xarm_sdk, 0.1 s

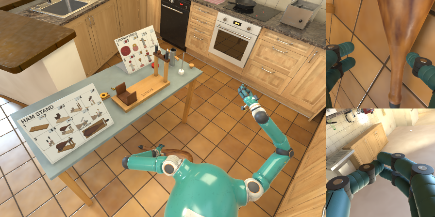R 669 -27 1030, 82 57 11, -57 76 30, 0, tips 0 -4 145, 12 4 146, -12 4 146. L 471 421 211, 65 -12 -75, -76 -5 -65, 70, tips 0 44 146, 12 -43 147, -12 -43 146. Base. Camera -343 161 1788, 63 21 -75, 37 -93 5
right.set_servo_cartesian([668.6, -26.9, 1029.5, 69.9, 71.1, 105.6])
right.set_gripper_position(0)
right.move_thumb(0.0, -4.2, 144.8)
right.move_index(11.5, 3.8, 146.5)
right.move_middle(-11.5, 4.3, 146.2)
left.set_servo_cartesian([471.3, 421.1, 211.0, -139.2, -6.9, -92.3])
left.set_gripper_position(470)
left.move_thumb(0.0, 44.0, 145.6)
left.move_index(11.5, -42.8, 146.7)
left.move_middle(-11.5, -42.9, 146.5)
base.move(0.0, 0.0, 0.0)

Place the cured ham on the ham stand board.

right.set_servo_cartesian([668.6, -27.0, 1029.8, 69.8, 71.1, 105.5])
right.move_thumb(0.0, -2.3, 144.6)
right.move_index(11.5, 2.8, 146.1)
right.move_middle(-11.5, 3.1, 146.1)
left.set_servo_cartesian([471.1, 446.5, 171.3, -140.8, -1.6, -87.1])
left.set_gripper_position(472)
left.move_thumb(0.0, 44.1, 145.5)
left.move_index(11.5, -43.1, 146.7)
left.move_middle(-11.5, -43.2, 146.5)
base.move(0.1, -0.1, 0.0)
